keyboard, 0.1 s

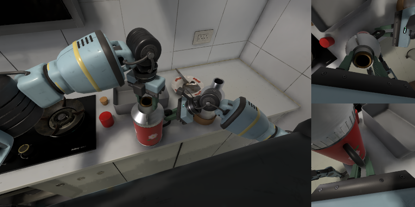R 55 509 359, -70 71 13, 17 0 98, 14. L -30 368 322, 0 100 1, 85 0 -52, 54. Base. Head -16 49. Camera 610, 0 76 65, 100 0 0

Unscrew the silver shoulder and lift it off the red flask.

R> x14 L> r1 q11 x10
